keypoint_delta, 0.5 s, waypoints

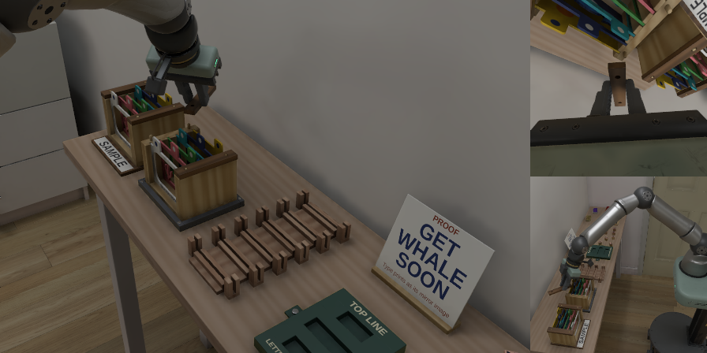R -113 453 900, 12 88 46, -97 0 25, 20. Camera 612, 1 57 82, 100 -2 0

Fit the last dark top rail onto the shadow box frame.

R416504480539500453577500478
